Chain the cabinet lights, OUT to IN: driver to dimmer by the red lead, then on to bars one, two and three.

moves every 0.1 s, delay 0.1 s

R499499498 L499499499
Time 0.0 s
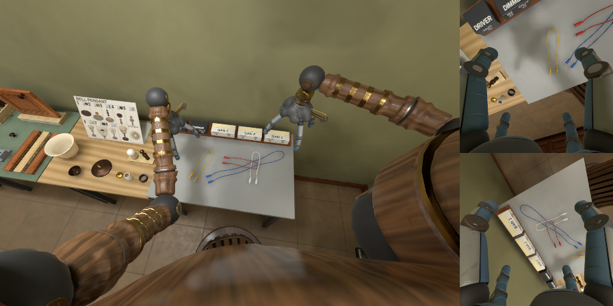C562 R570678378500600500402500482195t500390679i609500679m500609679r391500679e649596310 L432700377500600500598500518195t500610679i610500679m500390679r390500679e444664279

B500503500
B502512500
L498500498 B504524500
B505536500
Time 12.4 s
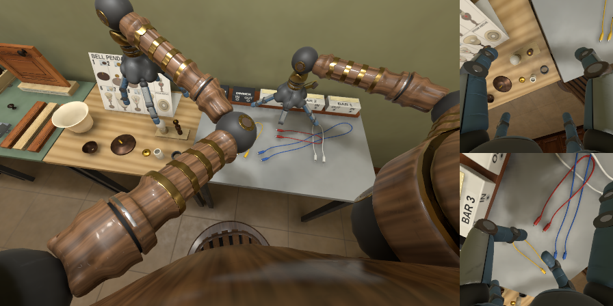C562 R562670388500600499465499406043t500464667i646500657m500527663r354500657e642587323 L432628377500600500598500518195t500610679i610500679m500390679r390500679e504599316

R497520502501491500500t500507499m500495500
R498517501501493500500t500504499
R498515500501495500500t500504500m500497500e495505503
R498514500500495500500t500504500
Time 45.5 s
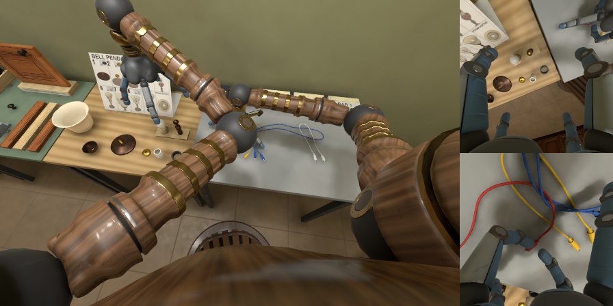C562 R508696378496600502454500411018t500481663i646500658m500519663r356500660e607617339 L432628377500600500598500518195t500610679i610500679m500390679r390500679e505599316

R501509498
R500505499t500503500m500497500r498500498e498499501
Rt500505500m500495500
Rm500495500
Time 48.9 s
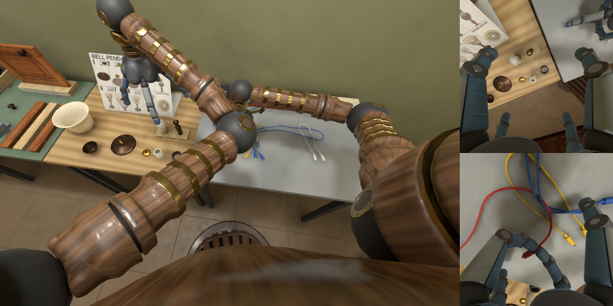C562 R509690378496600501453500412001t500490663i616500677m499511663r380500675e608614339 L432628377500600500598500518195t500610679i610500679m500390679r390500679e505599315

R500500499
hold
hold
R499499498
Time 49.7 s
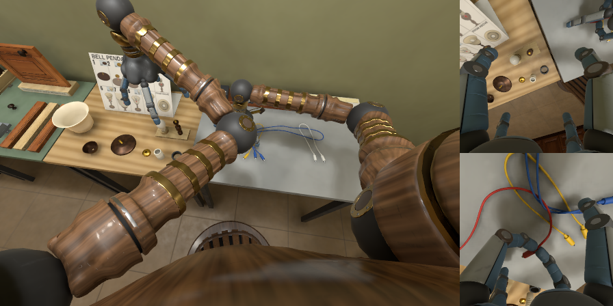C562 R509690378496600501453499412001t500490663i615500677m500511663r384500677e608614339 L432628377500600500598500518195t500610679i610500679m500390679r390500679e505599315

R499477516502518503500t500504497i502500499m500494495r498500499
R499476528503527503500i504500498m500494496r496500498
R498482537504535503500i504500498r495500498e491503504
R498489543505539504500t500503498i505500498r495500497e486505505
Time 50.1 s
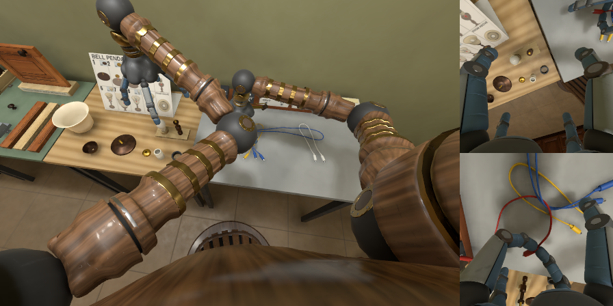C562 R509681385494600506431500428002t500490663i617500676m500511664r383500677e608614340 L432628377500600500598500518195t500610679i610500679m500390679r390500679e505599316

R498493544506539503500i504500498r495500498e483507505
R498496543506538502500i504500498r496500498e479506507
R499498542507536501500
R499501539506530500500i503500498r498500499
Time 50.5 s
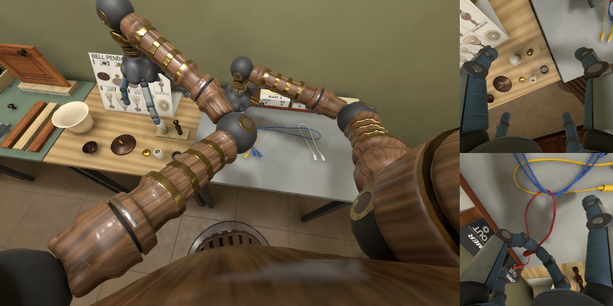C562 R508678402495599514404499471002t500489663i622500674m500511664r378500674e601617342 L432628377500600500598500518195t500610679i610500679m500390679r390500679e505599315

R499506533505522499500m500495496
R499512525504514499500r498500499
R500515515
R500514506
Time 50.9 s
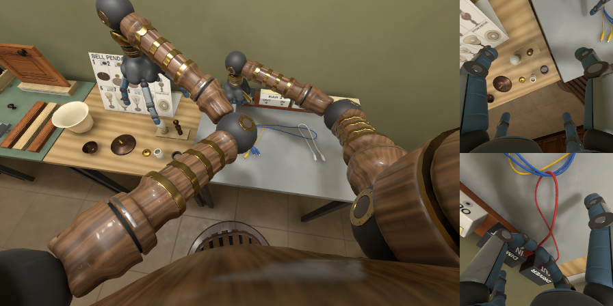C562 R508681420503598521401500514002t500490663i625500672m499511664r375500673e592618345 L432628377500600500598500518195t500610679i610500679m500390679r390500679e505599315

R500509500
R499505499
R499501499501500500500
hold
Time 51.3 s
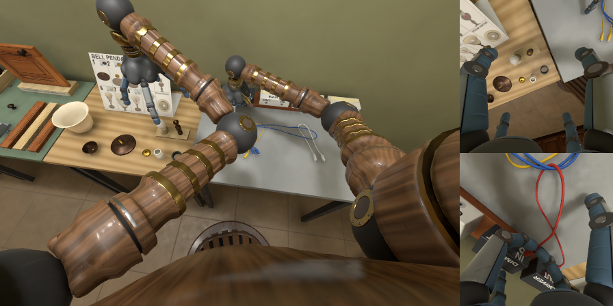C562 R509686422503597522401500514002t500490663i625500672m499511664r375500672e591620344 L432628377500600500598500518195t500610679i610500679m500390679r390500679e505599315

hold
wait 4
R499498499
hold
hold
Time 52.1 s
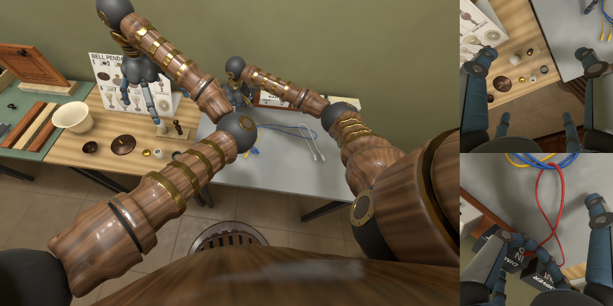C562 R508686422503597523401500514002t500490663i625500672m499511664r374500672e591620344 L432628377500600500598500518195t500610679i610500679m500390679r390500679e505599315

hold
R501501500500499500500i502500499r499500499
R502503501499498500500i503500499m501495497r498500498
R502505501498499500500i504500498r497500498
R501506501497500500500t500502498i503500498r497500498
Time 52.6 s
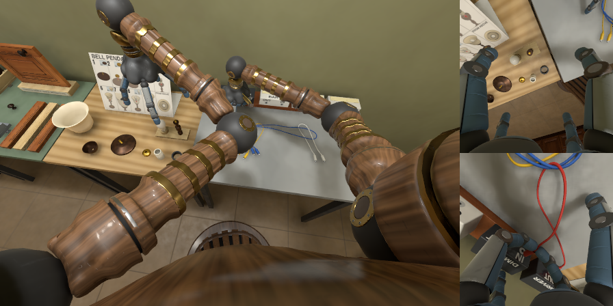C562 R509687422503597522401500513002t500490663i627500671m500511664r373500671e591620344 L432628377500600500598500518195t500610679i610500679m500390679r390500679e505599315

R500506500496500500500i503500498m500496497r497500498
R500504499496500501500i503500498r498500499
R500502499497500501500i503500498r499500499
R500500499498500500500
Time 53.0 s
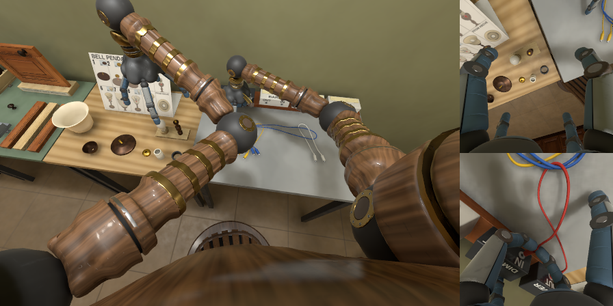C562 R510689423502598517401500513002t500489663i631500669m500511664r368500668e589620345 L432628377500600500598500518195t500610679i610500679m500390679r390500679e505599315

hold
R500500500i501500499r500500501
R500500501i501500499
R500499502
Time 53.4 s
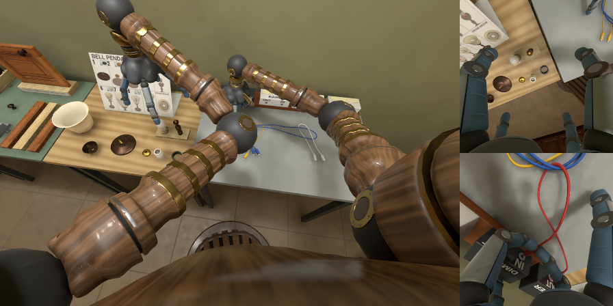C562 R510690423502599516401500513002t500489663i632500668m500511664r366500667e589619345 L432628377500600500598500518195t500610679i610500679m500390679r390500679e505599315

R499498502r501500501
R499498501i501500500r499500499
R500499502e497495504
R500499503
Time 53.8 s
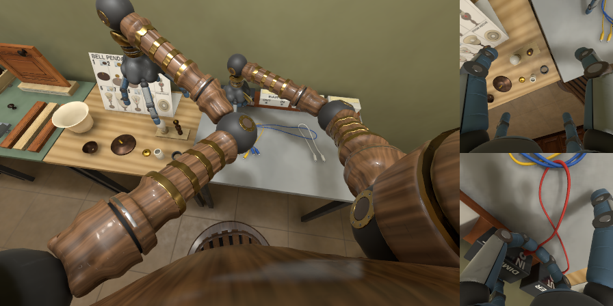C562 R510690424502599515401500513002t500489663i633500667m500511664r366500667e588619346 L432628377500600500598500518195t500610679i610500679m500390679r390500679e505599315

R500498503r501500500
R500499503
hold
hold
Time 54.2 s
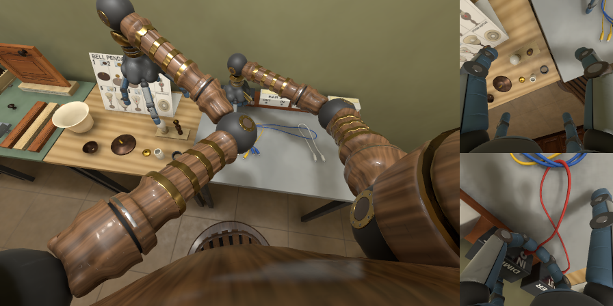C562 R510689425502599515401500513002t500489663i634500667m501511663r366500667e588618347 L432628378500600500598500518195t500610679i610500679m500390679r390500679e505599316

hold
R499500499
R499499496t500503499i499500500r501500501
R498498495
R498495494i498500501r502500501
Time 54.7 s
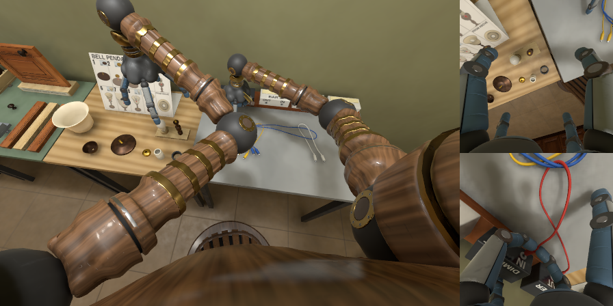C562 R510689424502599516401500513002t500489663i633500668m500511663r367500667e589618346 L432628377500600500598500518195t500610679i610500679m500390679r390500679e505599315

R496490493504500500500
R495488494507501499500
R496492496505501499500
R498496498
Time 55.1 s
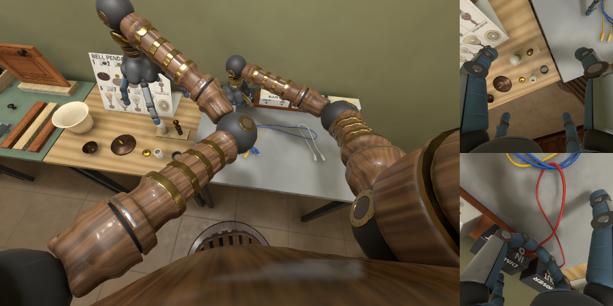C562 R508686422503598522401500514002t500489663i632500668m500511664r369500668e591619345 L432628377500600500598500518195t500610679i610500679m500390679r390500679e505599315

hold
hold
hold
hold
hold
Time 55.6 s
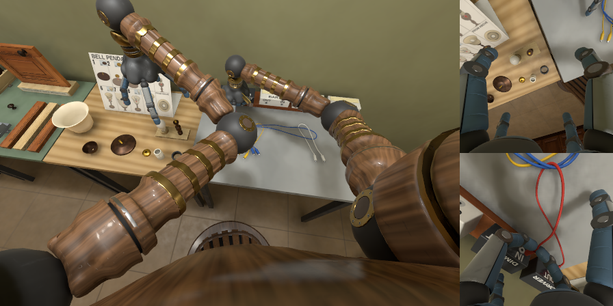C562 R508686422503598522401500514002t500489663i632500668m500511664r369500668e591619345 L432628377500600500598500518195t500610679i610500679m500390679r390500679e505599315

R500501499500502500500
R500503500500503500500
R501505500
R502505500i501500499r499500500
R503504500
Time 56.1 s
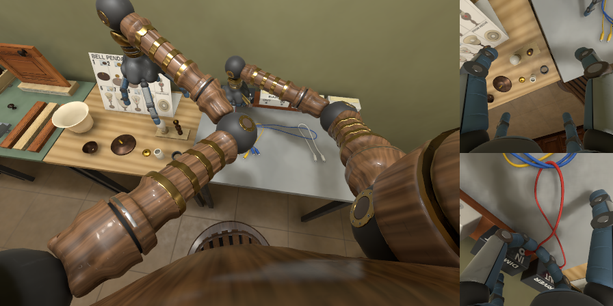C562 R509687422503598522401500516002t500489663i632500668m500511664r369500668e590620345 L432628377500600500598500518195t500610679i610500679m500390679r390500679e505599315

R502503499499500500500r499500500
Ri501500499r499500500
R499500499
Ri501500500
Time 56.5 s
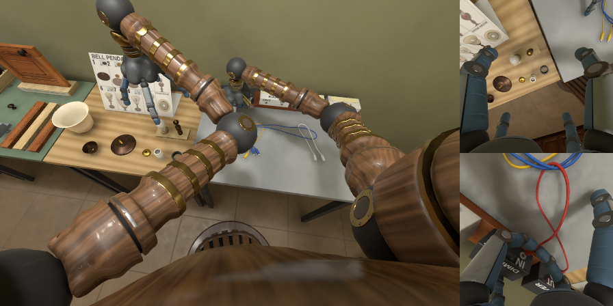C562 R510689422503598521401500516002t500489663i633500667m500511664r367500668e590620344 L432628377500600500598500518195t500610679i610500679m500390679r390500679e505599315

hold
Rr499500499
hold
hold
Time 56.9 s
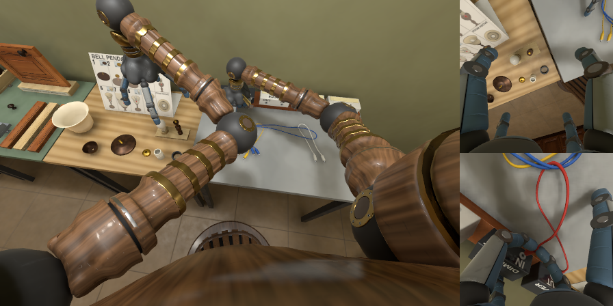C562 R510689422503598521401500516002t500489663i634500667m500511664r366500667e590620344 L432628377500600500598500518195t500610679i610500679m500390679r390500679e505599315

R500499499
R500499500
R500499501
R499498501
R499499501
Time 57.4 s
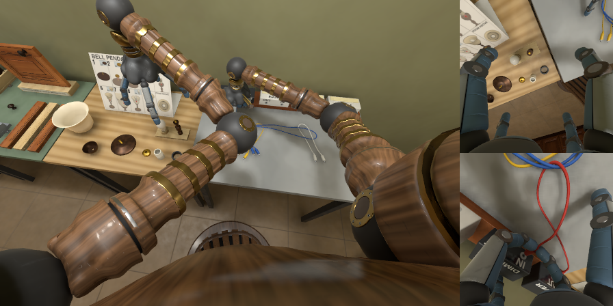C562 R510689423503598521401500516002t500489663i634500667m500511664r365500667e590620344 L432628377500600500598500518195t500610679i610500679m500390679r390500679e505599315

R500499501
R500499501
R500499501
R500499501
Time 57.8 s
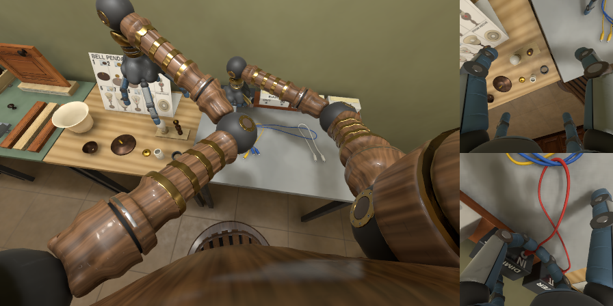C562 R510689424503598521401500516002t500489663i634500667m500511664r365500667e590620345 L432628377500600500598500518195t500610679i610500679m500390679r390500679e505599315

hold
hold
hold
hold
R500500502t500504497i498500501m499493496r503500502
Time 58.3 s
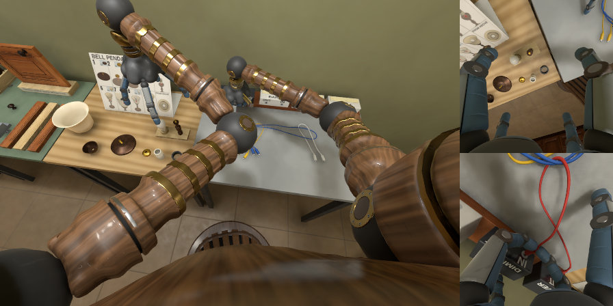C562 R510689424503598521401500516002t500489663i634500667m501511664r365500667e590620345 L432628377500600500598500518195t500610679i610500679m500390679r390500679e505599315

R500502504500499500500i495500503m499493495r506500504
R500502505t500505497i492500505m499492495r508500505
R501502506500499500500i492500505r508500505
R502501508i492500505r508500505
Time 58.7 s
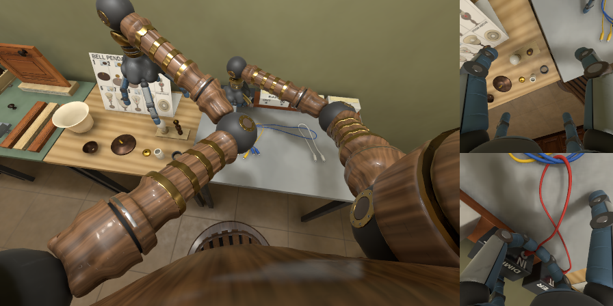C562 R510690425503598520401500515002t500490663i630500670m501511663r370500670e589620345 L432628378500600500598500518195t500610679i610500679m500390679r390500679e505599316

R501500508500499499500i493500504r508500504
R501498507
R501498507501500500500
R500500505i497500501r506500503
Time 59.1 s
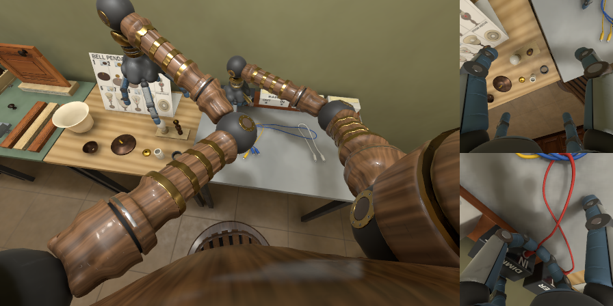C562 R510690427504598520401501514001t500490663i621500675m502511663r378500674e588619346 L432628378500600500598500518195t500610679i610500679m500390679r390500679e505599316

R500500504
R500501504i497500501
R500501503i497500501
R500500500
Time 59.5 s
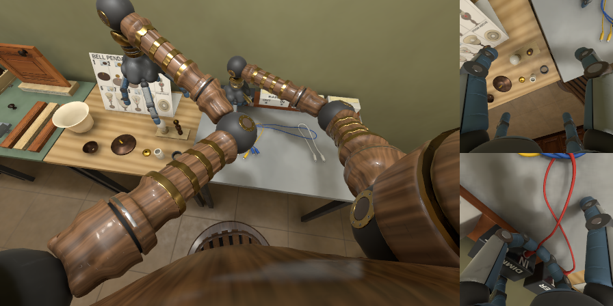C562 R510690427503598521401500514002t500490663i618500676m502511663r381500675e588619346 L432628378500600500598500518195t500610679i610500679m500390679r390500679e505599316

R500500497
R499499496
R499499494
Re500498502
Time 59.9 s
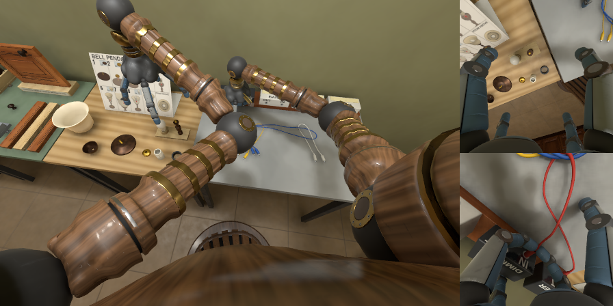C562 R510690426503598521401500514001t500490663i616500677m501511664r380500675e589620345 L432628377500600500598500518195t500610679i610500679m500390679r390500679e505599315

hold
hold
hold
hold
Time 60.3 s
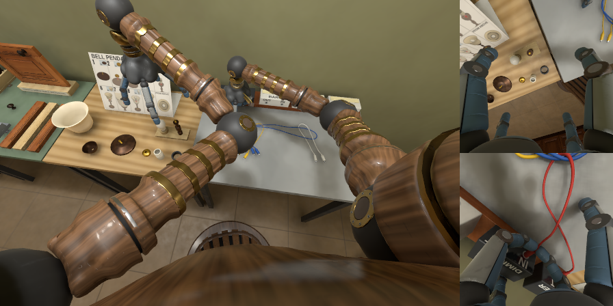C562 R510690425503598521401500514001t500490663i616500677m500511664r379500674e590619345 L432628377500600500598500518195t500610679i610500679m500390679r390500679e505599315

Rt500503497i503500499m500494495r503500501
Rt500498498i514500493m500499497r494500497
Rt500493499i522500487m500506498r488500493
Rt500491500m500508499r479500486
Rt500492501i516500489m500508500
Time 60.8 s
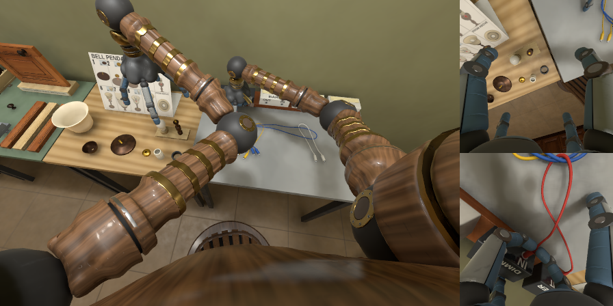C562 R510690425503598520401500514007t500486662i631500669m500513662r371500670e590619345 L432628377500600500598500518195t500610679i610500679m500390679r390500679e505599315

Rt500496501i512500491m500505501r486500489
Rt500499500
Rr497500497
hold
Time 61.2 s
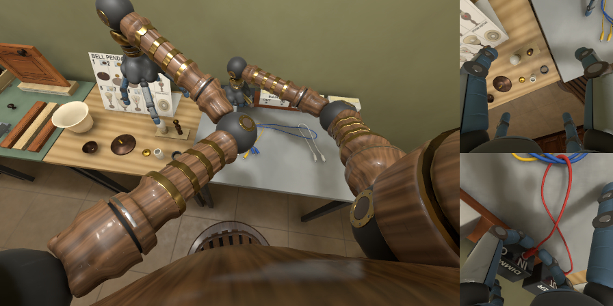C562 R510690425503598521401500514019t500480663i645500658m500520663r354500658e590619345 L432628377500600500598500518195t500610679i610500679m500390679r390500679e505599315

hold
R499497498
R499495498
R499491498
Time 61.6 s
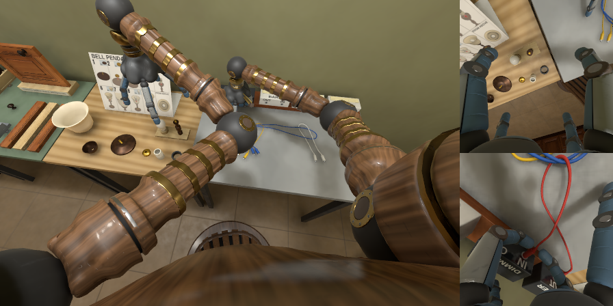C562 R510690425503598521401500514019t500481663i646500658m500520663r354500657e590619345 L432628377500600500598500518195t500610679i610500679m500390679r390500679e505599315

R499486497
R499479495
R498474493
R498475489500501500500
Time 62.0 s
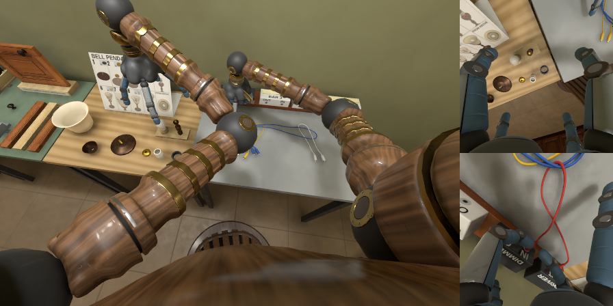C562 R510683424503598521401500514019t500481663i646500658m500520663r354500657e591617346 L432628377500600500598500518195t500610679i610500679m500390679r390500679e505599315

R499481485499504500500
R501482476498511500500e503500499
R505479461497520500500e506505494
R509477450497527501500e507513489
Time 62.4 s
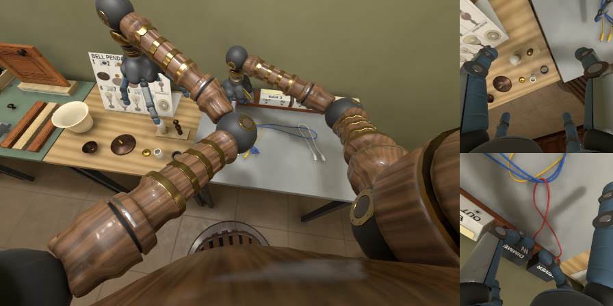C562 R511674415505598519403500526019t500481663i646500658m500520663r354500657e593616345 L432628377500600500598500518195t500610679i610500679m500390679r390500679e505599315

R511478444496532501500
R514482444495535502500
R515488447496535502500e507521481
R517492449496534502500e519503488
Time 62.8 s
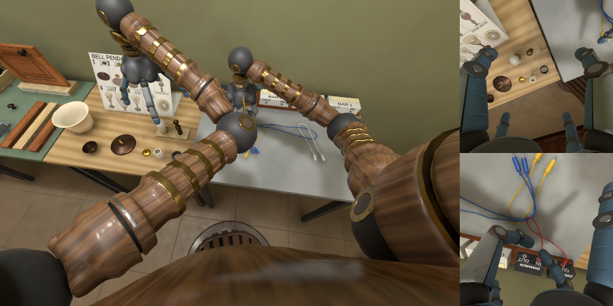C562 R516665392508599511427498568019t500481663i646500658m500520663r354500657e597626338 L432628377500600500598500518195t500610679i610500679m500390679r390500679e505599316

R520496449496535502500e529494488
R524499449496537503500e534496483
R527507448497538504500e541496475
R531515450497538504500e550490470
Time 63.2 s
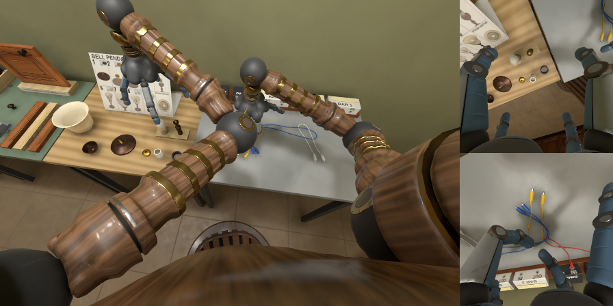C562 R526664370507600504473498596019t500481663i646500658m500520663r354500657e609627330 L432628377500600500598500518195t500610679i610500679m500390679r390500679e505599315

R534525457498536504500e554481467
R534533465498532504500e553476467
R528535476498526504500e543475473
R521532487499519503500e527486478
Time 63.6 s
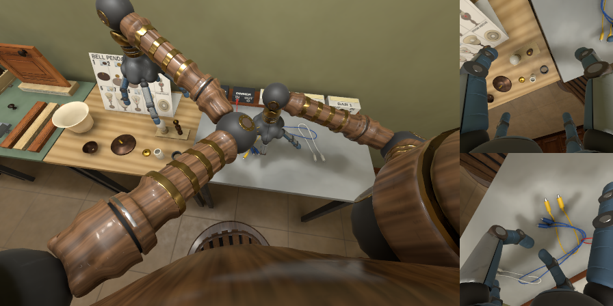C562 R538674355503600501518499598019t500481663i646500658m500520663r354500657e631620316 L432628378500600500598500518195t500610679i610500679m500390679r390500679e505599316

R513524494499512501500e513499483
R506516498499507501500
R502507499
R500502498
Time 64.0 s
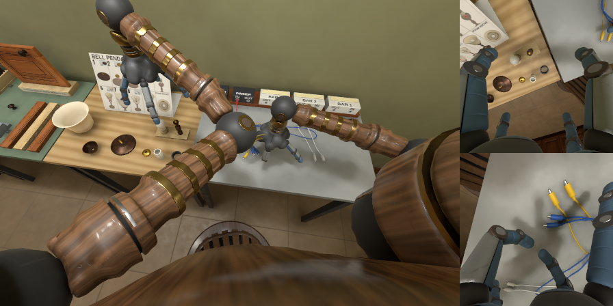C562 R544686352500600499539501592019t500481663i646500658m500520663r354500657e639618308 L432628378500600500598500518195t500610679i610500679m500390679r390500679e504599316

hold
hold
hold
R494501502500499499500t500495500m500505500
R488505505500498499500
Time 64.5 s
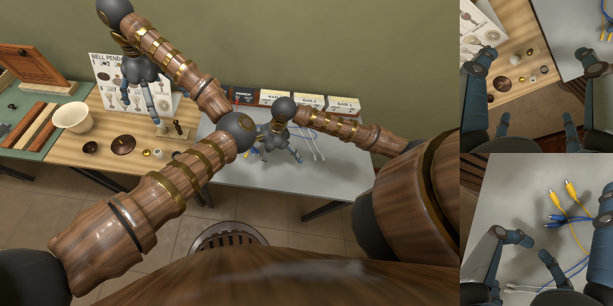C562 R545686351500600499539501592019t500481663i646500658m500520663r354500657e639618308 L432628378500600500598500518195t500610679i610500679m500390679r390500679e504599316

R481510508500496498500
R479515509500495498500
R483518507500495498500
R489518504500497499500
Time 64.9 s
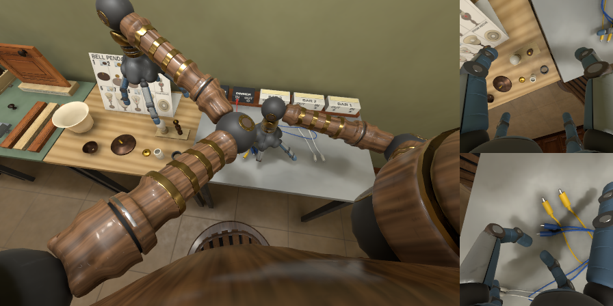C562 R538691355502600499534500594029t500476663i646500658m500524663r354500657e632621315 L432628378500600500598500518195t500610679i610500679m500390679r390500679e505599316

R494516502
R497513500e496503502
R499509499
R499505499
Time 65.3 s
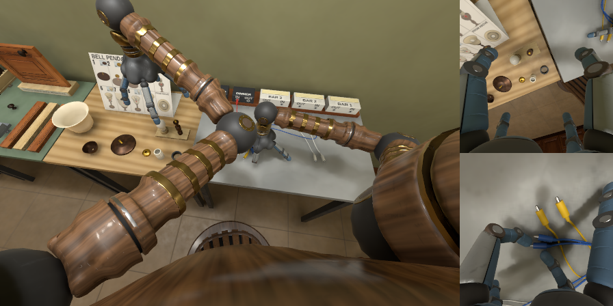C562 R535698356503600498531501595029t500476663i646500658m500525663r354500657e628623317 L432628377500600500598500518195t500610679i610500679m500390679r390500679e505599316

hold
hold
Rt500502500m500498500
Rt500505500m500496500
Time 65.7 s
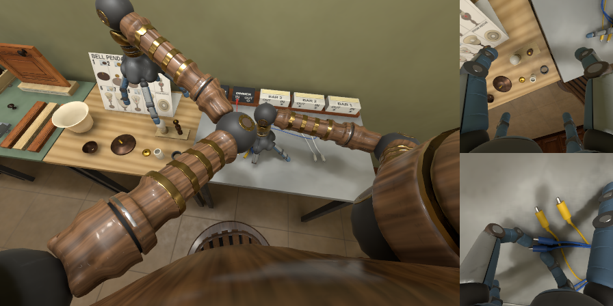C562 R535700356503600499532500595029t500476663i646500658m500524662r354500657e628623317 L432628378500600500598500518195t500610679i610500679m500390679r390500679e505599316

R500500499
Rt500505500m500495500
Rt500504500m500496500
Rt500504500m500496500
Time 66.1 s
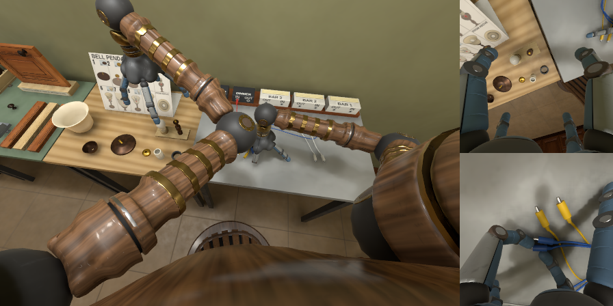C562 R535700356503600499532500595019t500481662i646500658m500520662r354500657e628623317 L432628378500600500598500518195t500610679i610500679m500390679r390500679e505599316

Rt500505500m500496500
Rt500500499m500499499r501500501
Rt500501498i498500502m500496497r504500504
Rt500502497i493500506m500493495r508500506
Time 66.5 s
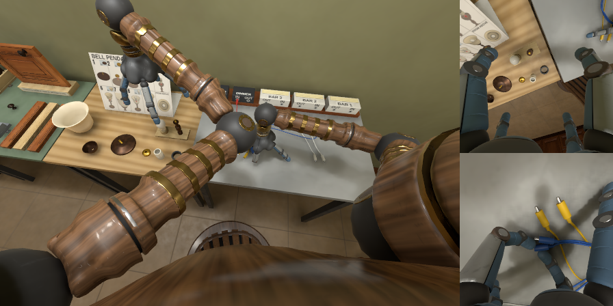C562 R535700356503600499532500595014t500484662i646500658m500518662r354500658e628623317 L432628378500600500598500518195t500610679i610500679m500390679r390500679e505599316

Ri490500508m500495497r508500506
Rt500502499m500497499r508500506
Rt500503499r508500506
Ri492500506m501497499r508500505
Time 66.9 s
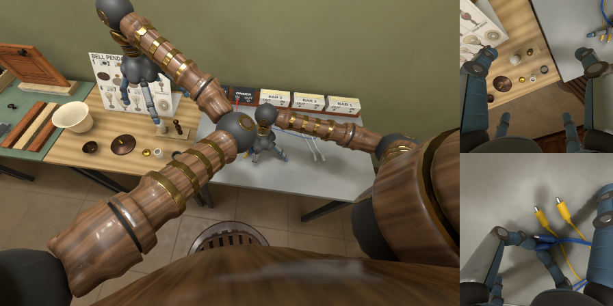C562 R535700356502600499532500595011t500485661i642500661m500515661r363500664e629623316 L432628378500600500598500518195t500610679i610500679m500390679r390500679e505599316

Rt500503498i492500506m501496497r508500505
Rt500503498m501495497r508500505
Rt500504498i492500506m500494497r508500505
Rr508500505
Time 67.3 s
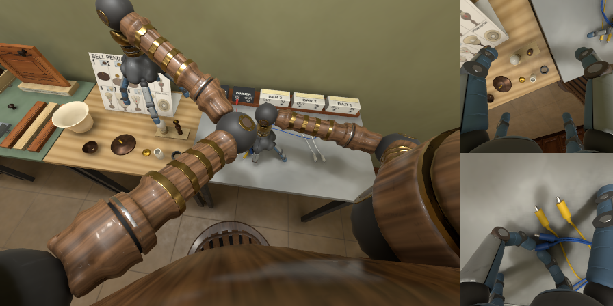C562 R535699357502600499532500595010t500485661i640500663m500515661r369500668e629623316 L432628378500600500598500518195t500610679i610500679m500390679r390500679e505599316

Rr508500505
R500499498500499500500t500504497r508500505
R500494498501499502500i492500506m500494496r508500505
R499488499501500502500i492500506r508500505
